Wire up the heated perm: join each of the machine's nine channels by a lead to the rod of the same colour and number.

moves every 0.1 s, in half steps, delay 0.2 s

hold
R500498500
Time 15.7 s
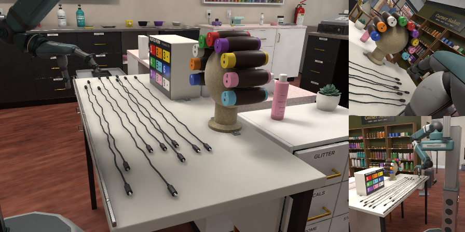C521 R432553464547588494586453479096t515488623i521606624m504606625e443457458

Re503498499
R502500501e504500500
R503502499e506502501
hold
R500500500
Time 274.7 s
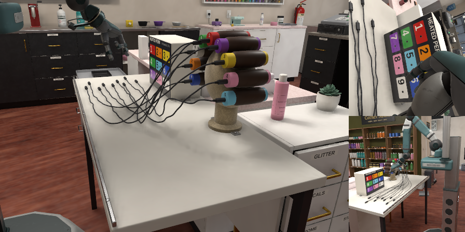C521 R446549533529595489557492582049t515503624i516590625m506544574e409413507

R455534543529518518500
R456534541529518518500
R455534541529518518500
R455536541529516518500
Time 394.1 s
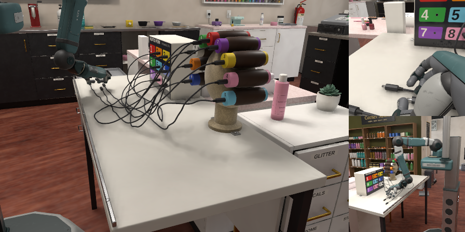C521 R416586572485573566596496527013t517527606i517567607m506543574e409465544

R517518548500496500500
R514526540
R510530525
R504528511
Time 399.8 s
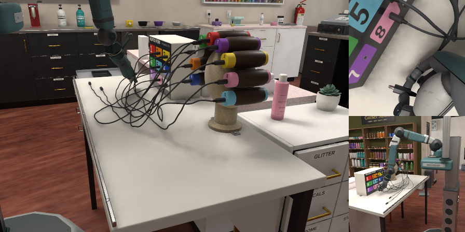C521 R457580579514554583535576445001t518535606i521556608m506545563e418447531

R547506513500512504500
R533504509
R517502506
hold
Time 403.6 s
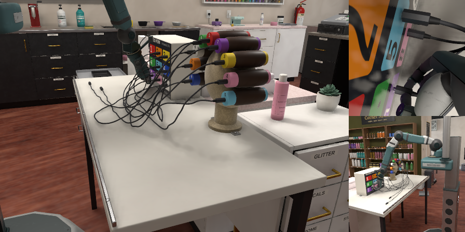C521 R474581584526556579512579440000t516536606i519556608m506545563e421453530

R515496509
hold
hold
hold
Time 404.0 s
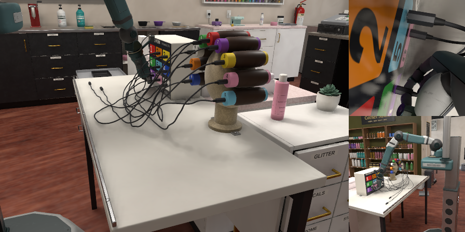C521 R474581584527556578511579440000t515536606i519556608m506545563e422454530

R506498505
R501500503501498498500t505519489i504481488
Rt501507497i501493497
Rt500499500i500501500
Rt500497500i500503500
Rt500495500i500504500
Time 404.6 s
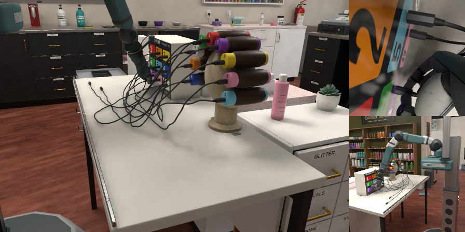C521 R474581584526556579512579440001t515535606i518557608m506545563e422453530

Rt501492500i499508499m500499505
Rt502494500i499508499m500499506
R498498499t502498500i499504500m500500506
R499498497t502501500m500500506
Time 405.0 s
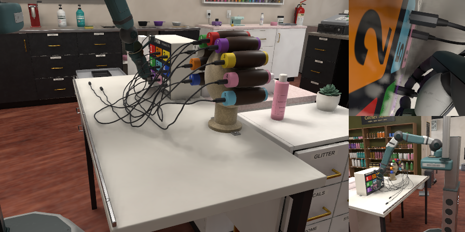C521 R475581584526556579512579440010t515529606i518563608m506544565e422454530

R501494494m500499505
R500490487500502500500t501501500i500499500m500499504
R497482479m500500502
R489474473500502500500
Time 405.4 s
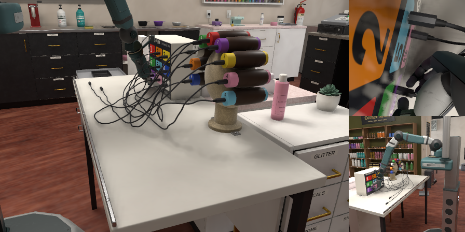C521 R475580583527556579512579440011t517528606i517566608m506543573e422452530

R471458467
R452446462500498500500
R442430464500490496500
R443420471500482491500t500498500i500502500
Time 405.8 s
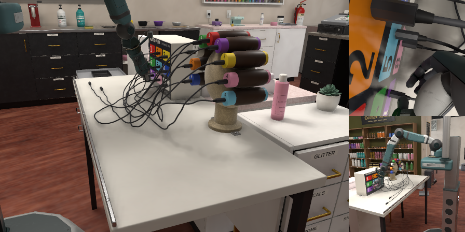C521 R469572577527555579512579440011t517529606i517565608m506544574e419442527

R457416480499474484500
R470418488498468481500
R477424493497466479500
R476434495497466479500
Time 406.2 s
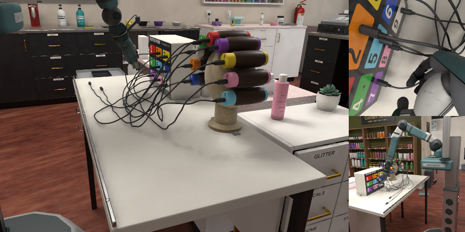C521 R460555572519554582530577443013t517527606i517567608m506544574e412425521

R470452499498466477500
R464470501497468479500
R457488502497468479500
R453504507497466479500
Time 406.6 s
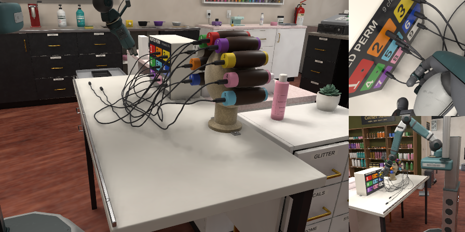C521 R454545571509554584551570450014t517527606i517567608m506544574e406417517

R447520509497466479500
R445530509497468479500
R443536509497468479500
R443536509497466479500
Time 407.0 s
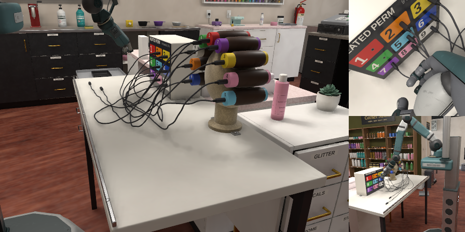C521 R444547572498556583572559463014t517527606i517567608m506544574e405419520

R442536510497466479500
R442538510497468479500
R444538511498468477500
R444536511498468477500
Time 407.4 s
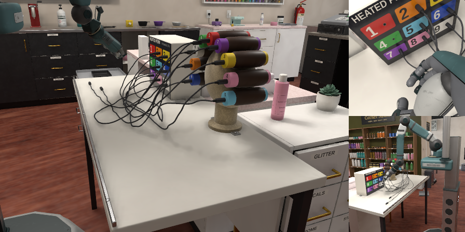C521 R433554574487559580587546480014t517527606i517567608m506544574e405426528

R442536510498468477500
R442536510498468477500
R445536509498468477500
R445536509500470476500
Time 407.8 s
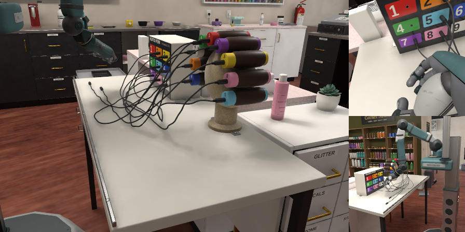C521 R421562576480564574595530500014t517527606i517567608m506544574e404436536

R443536509500470476500
R445536509500470476500
R447538510500470476500
R448544511499472478500
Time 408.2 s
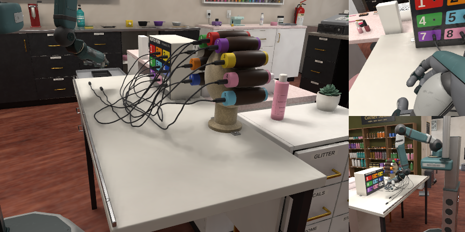C521 R409571578475569568596511524014t517527606i517567608m506544574e400446544

R456550508500476480500
R466554506501482485500
R477548502500488491500
R488538501500494496500
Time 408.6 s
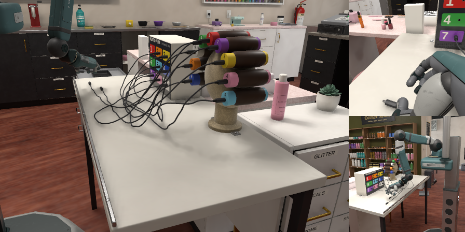C521 R400579579474572564592499539014t517527606i517567608m506544574e396459550

R496520500
hold
R500500500
hold
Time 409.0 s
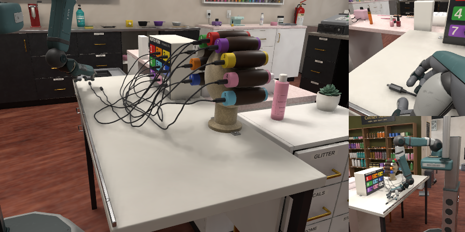C521 R398586580474573563590496543014t517527606i517567608m506544574e396465551

R501500503
R504504511
R507508523
R512514536
R513518544500498500500
R513526535
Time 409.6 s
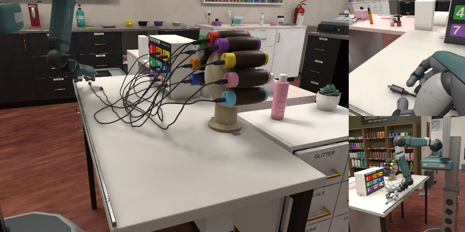C521 R399587583473573563590496543014t517527606i517567608m506544574e395466552

R508530521
R506526507
R502518501
R501510498
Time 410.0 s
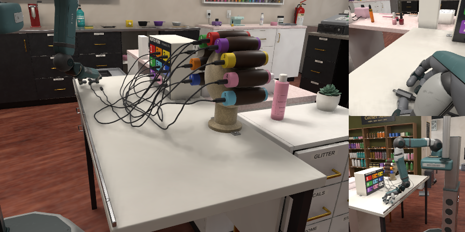C521 R401593589473573562590496544014t517527606i517567608m506544574e395470552

hold
Rt498499501
Rt499504501i500495500
hold
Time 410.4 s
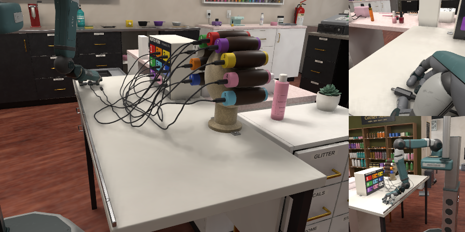C521 R401594589473573563590496544013t519527605i518567608m506544574e395471552

Ri500495500
Ri501495500
Rt498502500
Rt498498500i500495500
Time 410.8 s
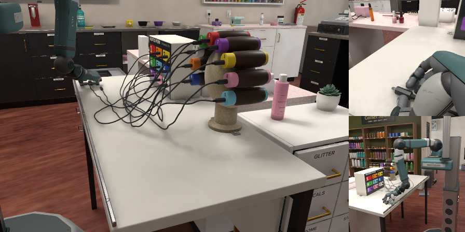C521 R401594589473573563590496544008t519530606i518563607m506544574e395471552

Ri500495500
hold
Rt498498501i500496501
Ri500496501
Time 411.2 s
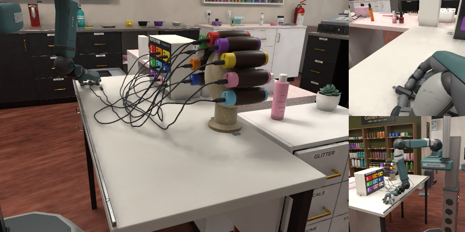C521 R401594589473573563590496544006t519530606i518557607m506544574e395471552

Ri500495500
Rt499504499i501496498
Rt500514494i503489492m500500498
Rt501523488i504482485m500500497
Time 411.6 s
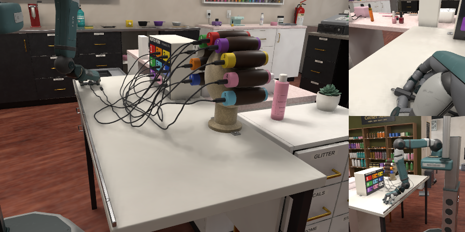C521 R401594589473573563590496544005t519529606i519554608m506544574e395471552

R501502498t501523487i505480484m500500497
R500496500i505479483m500500497
R500488500m500500497
R500478500t502523486i506476482m500500497
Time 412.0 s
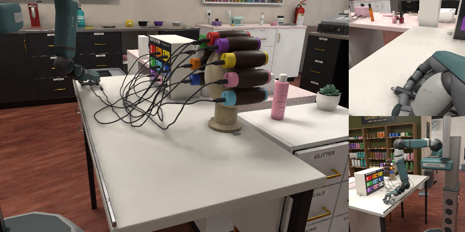C521 R401594589473573562590496544001t519533606i519555608m506544571e395471552

R500470500t501519488i505479485m500500497
R500462500t501515491i504482488m500500497
R500464500t500511494i503486491m500500497
R500470500m500500497
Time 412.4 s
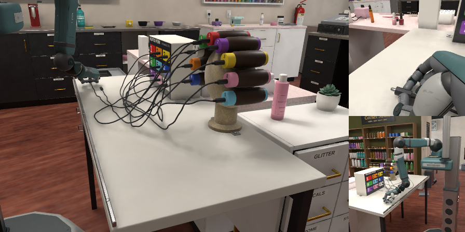C521 R401589589473573562590496544001t519534607i518555609m507544567e395465552

R498480499m500500497
hold
hold
hold
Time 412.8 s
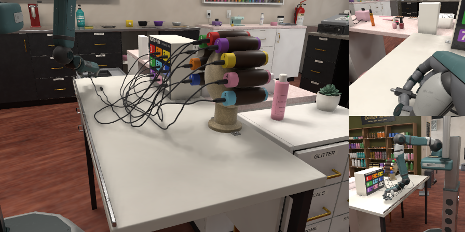C521 R401583589473573562590496544001t518534607i519555609m507544563e395461551

hold
hold
R508494497500504504500
R516488494502510510500
R525480490501516516500
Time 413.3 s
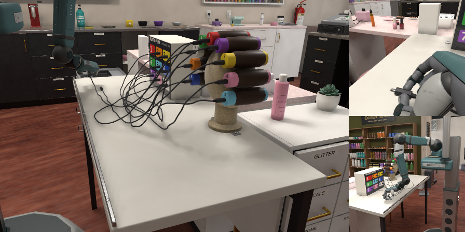C521 R401583589473573563590497543001t518534607i519555609m507544563e395460551

R528476487501522521500
R533472487502526523500
R536470484504526524500
R538468485504528524500
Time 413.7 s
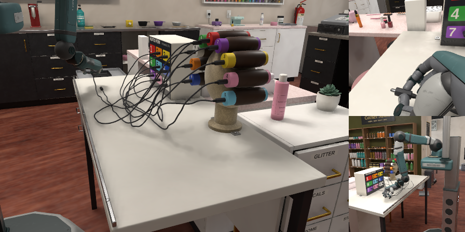C521 R407578587473568568595509530001t518534607i519555609m507544563e398454548

R538468485503528526500
R540472486504528524500
R540474486504530524500
R540478486504530524500
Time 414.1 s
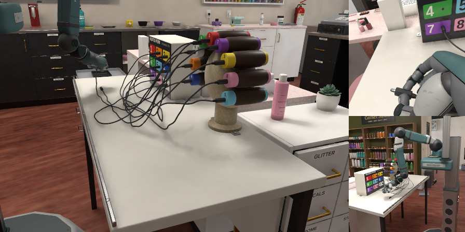C521 R415572584475561575596525511001t518534607i519555609m507544563e402447543

R542482486505530522500
R544488487505530522500
R545490488505530522500
R545494488505530522500t502511493m500501500
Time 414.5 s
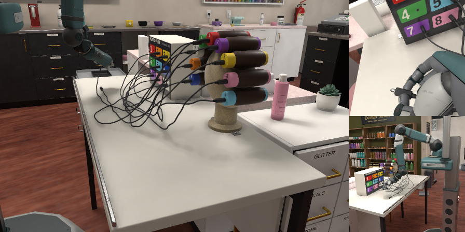C521 R424567582483554583590543490001t518534607i519555609m507544563e405442539

R548496487506530520500
R550498488506532520500
R550498488506532520500
R547498489506532520500
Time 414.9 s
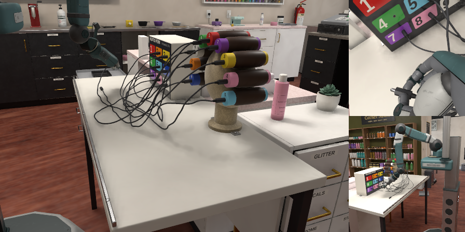C521 R434567579494548588578557474001t518534607i519555609m507545563e408439535

R549498490506532520500
R549496490506532520500
R551496491507532519500
R551496491507532519500t502514492i504484489
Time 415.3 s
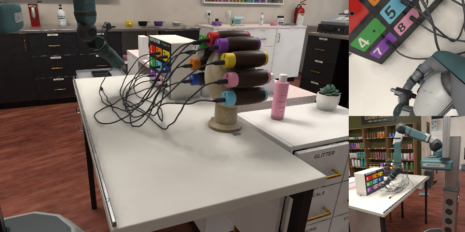C521 R444566578507543590561569462001t518534607i519555609m507545563e412438532

R551496491507532519500t502513493i503485490
R551496495506532520500t502511493i503486491
R553498500506532520500t502513492
R551500509507530519500t501514492i504484489
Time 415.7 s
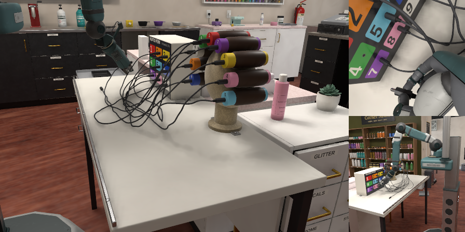C521 R454565576520541589544578455001t519534607i519555609m507545563e414437529

R550500517506526516500t501516491i504482488
R548502520505522513500t501518489i505480485
R546504519504518511500t501515491i504483488m500500499
R539506516502512505500t501512493i503485490
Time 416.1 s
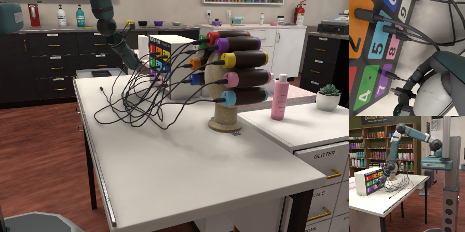C521 R465565580532540586524584452001t518534607i518555609m507545563e416438528

R530504512501506503500
R514502507
R505500503
hold
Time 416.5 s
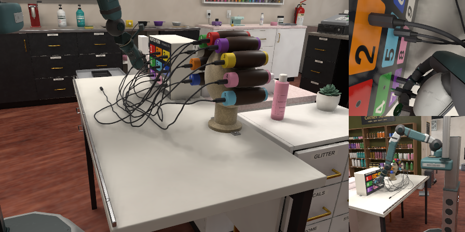C521 R471566582535540585520585452001t518534607i519555609m507545562e418441528

hold
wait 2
R502498501498502504500
R505498503495502506500
R507498503
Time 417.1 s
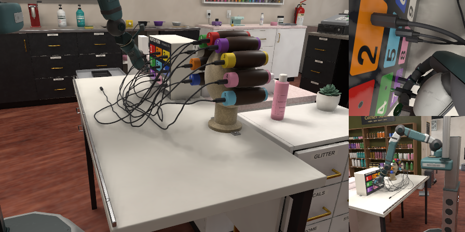C521 R471566582535540585520585452001t518534607i519555609m507545562e418441528

R509500504
R509500504
R510500502
R510498502
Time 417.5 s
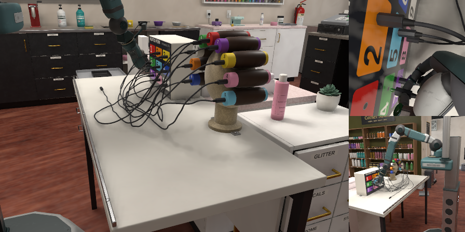C521 R472566583535543584517585450001t518534607i519555609m507545562e418441528

R511498505499500502500
Rt501513492i503484489
Rt502516491i504481487m500500501
R504498502500500500500t502518489i504479485
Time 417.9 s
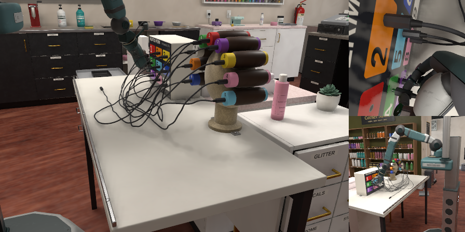C521 R474566583535544583516584449001t518534607i519555609m507545562e418442528

R504500502t503521487i505478483
Rt504523485i506476481
Rt504525483i506474478
hold
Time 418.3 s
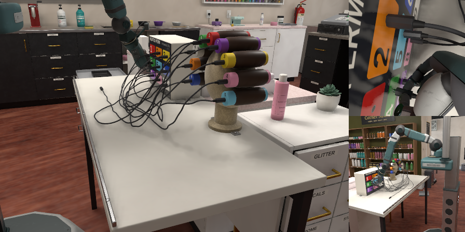C521 R474566583535544583516584449001t517534607i519555609m507545563e418441528

R505498504
R508498506
R510496507
R512496508
R514496509
